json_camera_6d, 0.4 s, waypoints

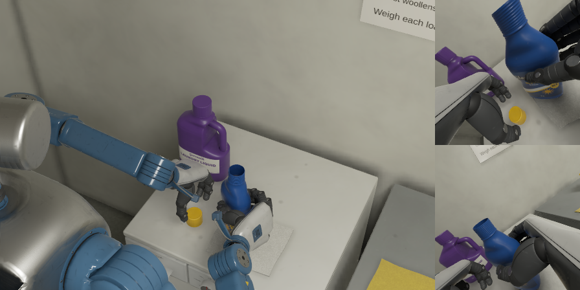R 50 154 1755, -36 -30 88, 91 -30 28, 59, tips 22 29 176, 30 110 178, 6 110 178, -17 106 173, -39 107 155. L -69 172 1842, 1 71 71, -52 61 -60, 77, tips 21 -17 177, 34 -115 178, 9 -115 178, -14 -57 94, -30 -55 85. Camera 2354, -2 -70 -71
{"right": {"position": [0.050, 0.154, 1.755], "rotation": [-0.183, -0.907, -0.380, 0.913, -0.300, 0.276], "gripper": 0.059, "thumb": [0.022, 0.029, 0.176], "index": [0.030, 0.110, 0.178], "middle": [0.006, 0.110, 0.178], "ring": [-0.017, 0.106, 0.173], "little": [-0.039, 0.107, 0.155]}, "left": {"position": [-0.069, 0.172, 1.842], "rotation": [0.855, 0.359, -0.376, -0.519, 0.608, -0.601], "gripper": 0.077, "thumb": [0.021, -0.017, 0.177], "index": [0.034, -0.115, 0.178], "middle": [0.009, -0.115, 0.178], "ring": [-0.014, -0.057, 0.094], "little": [-0.030, -0.055, 0.085]}}

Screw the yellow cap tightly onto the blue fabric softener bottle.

{"right": {"position": [0.050, 0.154, 1.755], "rotation": [-0.183, -0.907, -0.379, 0.913, -0.300, 0.275], "gripper": 0.045, "thumb": [0.022, 0.058, 0.169], "index": [0.029, 0.094, 0.176], "middle": [0.006, 0.102, 0.176], "ring": [-0.017, 0.102, 0.172], "little": [-0.039, 0.107, 0.155]}, "left": {"position": [-0.067, 0.201, 1.873], "rotation": [0.855, 0.356, -0.378, -0.519, 0.613, -0.596], "gripper": 0.063, "thumb": [0.021, -0.023, 0.177], "index": [0.034, -0.107, 0.178], "middle": [0.009, -0.107, 0.178], "ring": [-0.014, -0.057, 0.093], "little": [-0.031, -0.056, 0.084]}}
